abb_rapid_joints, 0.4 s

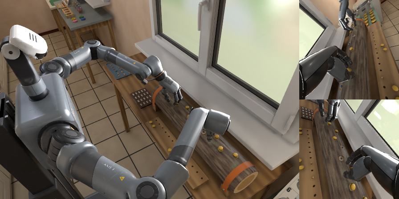R joints 55 76 -57 102 93 -51 -8, 620 -249 1050, -4 0 -100, 72 69 -3, 23, tips 16 27 124, 25 66 125, 6 66 125, -13 40 66. L joints 68 57 -70 110 73 -48 13, 587 25 1051, 5 0 -100, -54 84 -2, 23, tips 17 -27 123, 25 -66 125, 6 -66 125, -13 -40 66. Torso joints 741. Base. Camera 197 -682 1802, 26 69 -67, 90 -43 -10
T_ROB_R: MoveAbsJ [55.4,75.7,-56.6,102.1,93.3,-50.8,-7.8], vmax, fine, tool0;
T_ROB_R: g_MoveTo 22.9;
T_ROB_R: Set_thumb [16.0,26.6,124.2];
T_ROB_R: Set_index [25.2,65.7,124.8];
T_ROB_R: Set_middle [5.6,66.3,124.9];
T_ROB_R: Set_ring [-13.1,40.3,66.3];
T_ROB_L: MoveAbsJ [68.0,56.5,-70.0,109.8,72.5,-47.6,12.8], vmax, fine, tool0;
T_ROB_L: g_MoveTo 22.7;
T_ROB_L: Set_thumb [16.5,-27.1,123.4];
T_ROB_L: Set_index [25.3,-66.2,124.9];
T_ROB_L: Set_middle [5.6,-66.4,124.7];
T_ROB_L: Set_ring [-13.1,-40.1,66.2];
Set_torso [740.7];
Set_base [0.0,0.0,0.0];

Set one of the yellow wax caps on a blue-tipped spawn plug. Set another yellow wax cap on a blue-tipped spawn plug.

T_ROB_R: MoveAbsJ [46.6,88.2,-59.5,126.7,70.3,-41.1,23.7], vmax, fine, tool0;
T_ROB_R: g_MoveTo 22.8;
T_ROB_R: Set_thumb [16.1,26.8,124.2];
T_ROB_R: Set_index [24.7,65.8,124.8];
T_ROB_R: Set_middle [5.6,66.9,124.9];
T_ROB_R: Set_ring [-13.2,40.4,66.0];
T_ROB_L: MoveAbsJ [60.1,63.8,-71.2,126.1,56.4,-48.6,30.9], vmax, fine, tool0;
T_ROB_L: g_MoveTo 22.8;
T_ROB_L: Set_thumb [16.5,-26.8,123.4];
T_ROB_L: Set_index [25.6,-66.7,124.9];
T_ROB_L: Set_middle [5.6,-67.0,124.8];
T_ROB_L: Set_ring [-13.3,-40.2,65.8];
Set_torso [739.1];
